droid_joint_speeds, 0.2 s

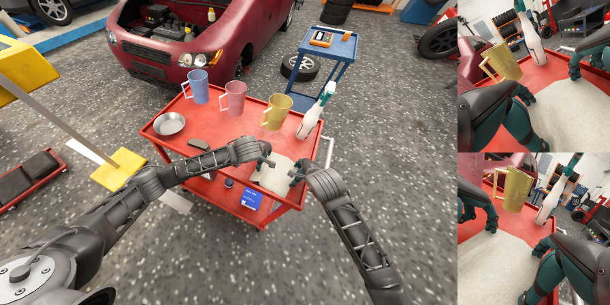R joints 42 30 -50 105 25 -80 57, 583 -94 865, 3 14 -99, 100 -4 2, 82, tips 15 -4 124, 23 91 125, 7 93 125, -10 40 66. L joints 43 24 -50 101 25 -79 53, 588 47 865, 1 -16 -99, -100 4 -2, 80, tips 15 4 124, 24 -91 126, 6 -92 124, -10 -40 66. Torso joints 294. Camera 224 31 1445, 48 24 -84, 45 -89 0

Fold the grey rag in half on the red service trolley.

[0.02, -0.01, 0.00, -0.03, 0.00, 0.01, -0.02, 0.18, 0.006, 0.077, 0.016, 0.000, -0.021, 0.000, 0.002, -0.047, 0.005, 0.000, 0.000, -0.006, 0.03, 0.00, 0.02, -0.02, 0.02, 0.00, -0.02, 0.34, 0.010, -0.118, 0.011, -0.005, 0.025, 0.000, 0.004, 0.060, -0.002, 0.000, 0.000, -0.012, 0.000]
